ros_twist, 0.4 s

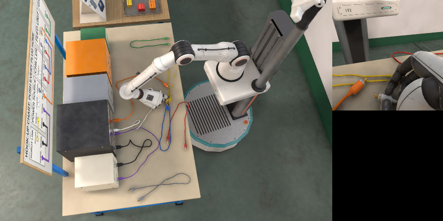R 500 -54 10, -37 -37 -85, -71 71 1, 0, tips 25 51 154, 27 80 157, 9 61 98, -14 57 87, -30 57 79. Base. Camera 763 695 1683, -15 -35 -93, -94 33 3

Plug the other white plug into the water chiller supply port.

twist: {linear: {x: 0.000, y: -0.001, z: 0.070}, angular: {x: 0.00, y: 0.00, z: 0.00}}
gripper: {position: 0.000}
thumb: {thumb_x: 0.000, thumb_y: -0.007, thumb_z: 0.005}
index: {index_x: 0.001, index_y: 0.008, index_z: 0.005}
middle: {middle_x: 0.000, middle_y: 0.000, middle_z: -0.009}
ring: {ring_x: -0.002, ring_y: 0.003, ring_z: -0.014}
little: {little_x: -0.003, little_y: 0.004, little_z: -0.011}
cmd_vel: {linear: {x: 0.000, y: 0.000}, angular: {z: 0.000}}
